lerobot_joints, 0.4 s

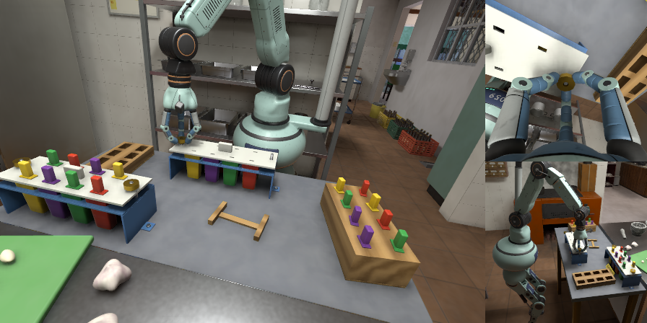R joints 25 16 116 4 42 61, 376 -180 114, 0 -1 -100, 1 -100 1, 22, tips 0 -20 146, 17 9 146, -15 9 146. Torso joints 280. Base. Camera 947 177 383, -86 -24 -45, -31 95 8
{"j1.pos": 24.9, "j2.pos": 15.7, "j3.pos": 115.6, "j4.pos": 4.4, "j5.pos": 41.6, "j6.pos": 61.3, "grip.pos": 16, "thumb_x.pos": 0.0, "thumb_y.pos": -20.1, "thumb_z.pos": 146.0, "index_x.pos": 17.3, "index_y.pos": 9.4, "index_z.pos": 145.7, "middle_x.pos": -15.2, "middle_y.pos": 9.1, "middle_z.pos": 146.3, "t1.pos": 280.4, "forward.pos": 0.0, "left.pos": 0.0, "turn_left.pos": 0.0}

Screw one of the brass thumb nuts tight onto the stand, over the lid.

{"j1.pos": 24.8, "j2.pos": 15.6, "j3.pos": 116.0, "j4.pos": 4.4, "j5.pos": 41.3, "j6.pos": 112.5, "grip.pos": 5, "thumb_x.pos": 0.0, "thumb_y.pos": -3.2, "thumb_z.pos": 137.9, "index_x.pos": 1.1, "index_y.pos": -1.2, "index_z.pos": 136.2, "middle_x.pos": 0.9, "middle_y.pos": -5.9, "middle_z.pos": 135.3, "t1.pos": 280.3, "forward.pos": -0.1, "left.pos": -0.1, "turn_left.pos": 0.0}
